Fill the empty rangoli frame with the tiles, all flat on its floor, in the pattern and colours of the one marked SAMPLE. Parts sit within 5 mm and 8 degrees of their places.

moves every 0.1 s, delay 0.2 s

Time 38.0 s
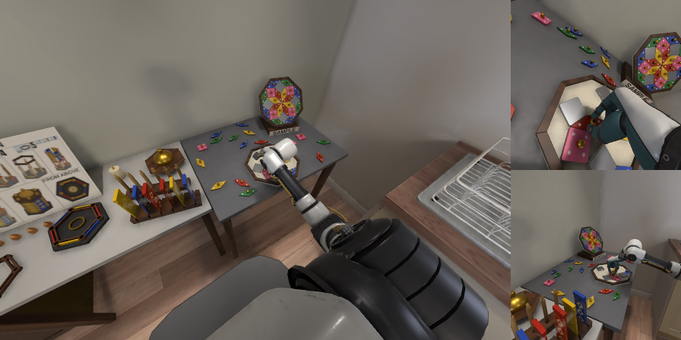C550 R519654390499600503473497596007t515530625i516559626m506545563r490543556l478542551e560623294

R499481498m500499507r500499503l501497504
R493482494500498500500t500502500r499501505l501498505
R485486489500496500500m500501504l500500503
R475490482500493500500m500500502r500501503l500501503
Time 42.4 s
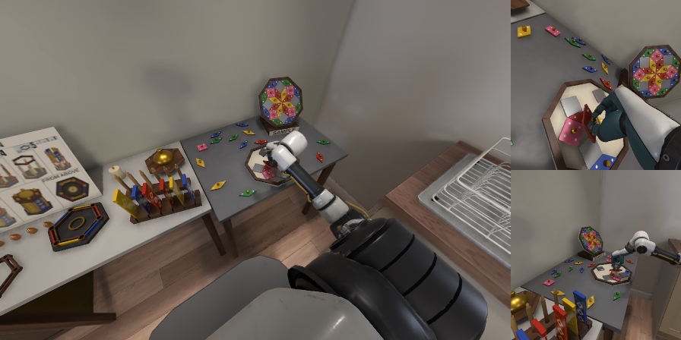C550 R527643386499600503467497594001t515536624i516559625m507545562r490543555l478542550e577614296

R518512508501503500500
R508513503
R501509500
R498505499
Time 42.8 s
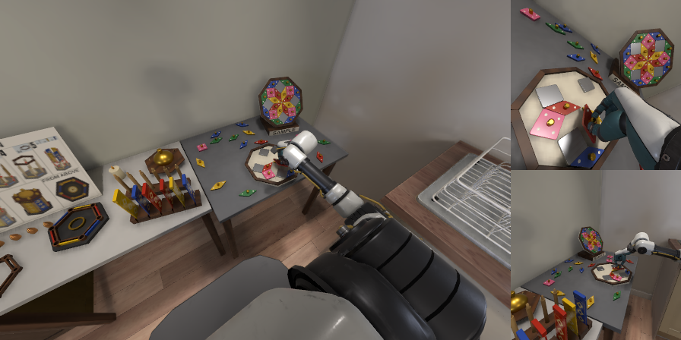C550 R535648391499600503472497596001t515536624i516559625m507545562r489543555l478542550e581611296

R499500499
hold
hold
R499500499500503500500
R499502499500505500500
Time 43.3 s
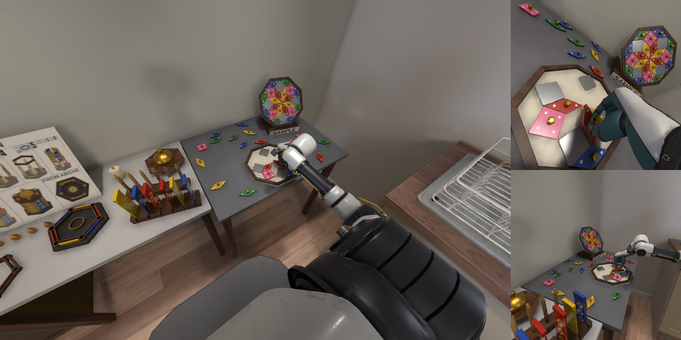C550 R535650391499600503472497596001t515536624i516559625m507545562r489543555l478542550e581612295

R499505498500504500500
R500506499
R500507499
R500506499
